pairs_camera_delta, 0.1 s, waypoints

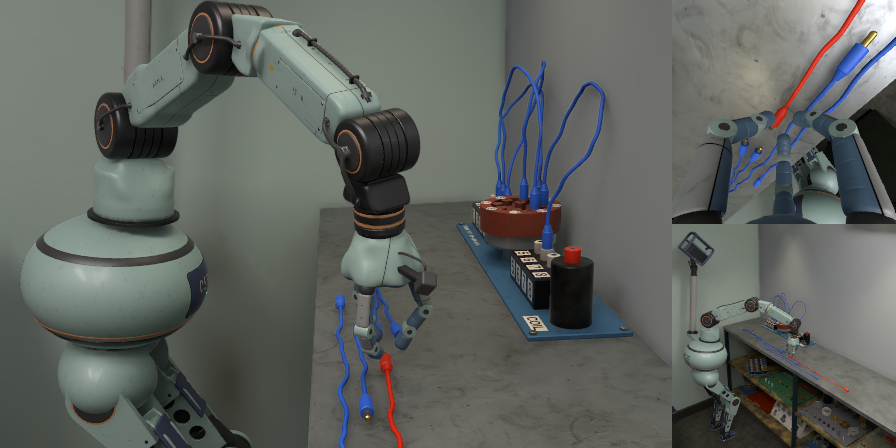R 60 143 950, 6 92 38, -100 6 2, 25, tips 0 -20 147, 18 10 146, -18 10 146. Base. Camera 432, -5 -97 -25

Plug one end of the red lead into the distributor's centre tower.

position x=-1 y=+14 z=+0 rotation rx=-0.1 ry=+0.1 rz=-0.1 grip=+1 thumb thumb_x=+0 thumb_y=-1 thumb_z=+0 index index_x=+0 index_y=+0 index_z=+0 middle middle_x=+0 middle_y=+0 middle_z=+0 | base forward=+0 left=+0 turn_left=+0.0
